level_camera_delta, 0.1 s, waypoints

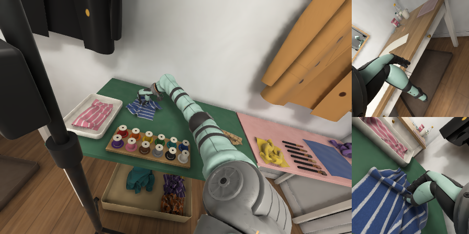R -70 481 630, -10 100 1, -97 -10 23, 0, tips 12 28 103, 17 38 104, 4 37 103. L -540 330 31, 0 100 0, 89 0 -46, 81, tips 13 10 103, 18 -89 104, 3 -89 105. Base. Head -55 30. Camera 498, 17 63 76, 97 -26 0

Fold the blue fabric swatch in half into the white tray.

R500475500498500492501t503525489i498485491m500494496 L500499499500499500500 B500500500 E502500
